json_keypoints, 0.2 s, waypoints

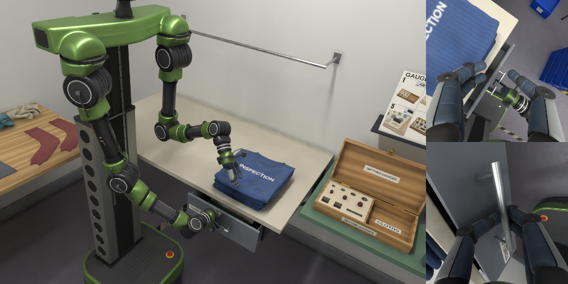R 440 127 715, 3 65 -76, -13 -75 -64, 0, tips 0 4 139, 12 7 145, -12 8 146. L 489 164 975, 42 19 -89, 44 -90 2, 37, tips 0 27 145, 12 -26 146, -12 -26 146. Base. Camera 938 -852 1854, -42 73 -53, 84 54 8
{"right": {"points": [436.4, 49.2, 807.0, 441.1, 134.2, 721.9, 438.4, 119.2, 709.0], "thumb": [0.0, 4.3, 139.1], "index": [11.5, 6.7, 145.5], "middle": [-11.5, 8.3, 145.8]}, "left": {"points": [439.1, 141.5, 1082.0, 501.8, 138.5, 975.9, 476.8, 189.2, 974.7], "thumb": [0.0, 27.3, 145.2], "index": [11.5, -26.3, 146.3], "middle": [-11.5, -26.4, 146.4]}, "base": [0.0, 0.0, 0.000]}

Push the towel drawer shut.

{"right": {"points": [436.7, 67.5, 812.3, 441.3, 152.3, 726.9, 438.6, 137.2, 714.1], "thumb": [0.0, 11.8, 134.7], "index": [11.5, -9.0, 138.1], "middle": [-11.5, -7.4, 138.3]}, "left": {"points": [438.1, 140.9, 1082.2, 501.1, 137.6, 976.2, 475.7, 189.1, 975.1], "thumb": [0.0, 27.1, 145.1], "index": [11.5, -26.7, 146.4], "middle": [-11.5, -26.5, 146.3]}, "base": [0.1, 0.0, -0.001]}
